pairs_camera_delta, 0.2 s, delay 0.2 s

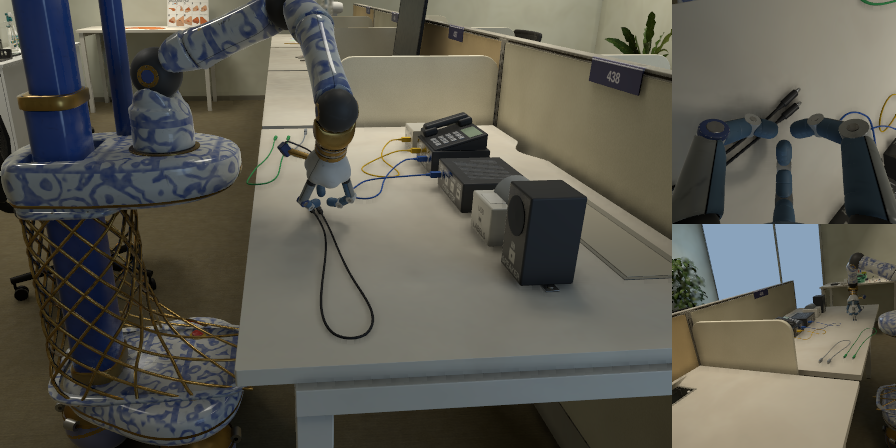R -28 -46 1213, -12 59 80, 75 -48 46, 16, tips 0 -16 132, 14 8 133, -14 8 133. Base. Camera 1195, 0 -93 -37

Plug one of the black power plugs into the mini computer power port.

position x=+1 y=+1 z=+5 rotation rx=-0.6 ry=+0.4 rz=+0.4 grip=+12 thumb thumb_x=+0 thumb_y=-9 thumb_z=+0 index index_x=+7 index_y=+4 index_z=+0 middle middle_x=-7 middle_y=+4 middle_z=+0 | base forward=+0 left=+0 turn_left=+0.0
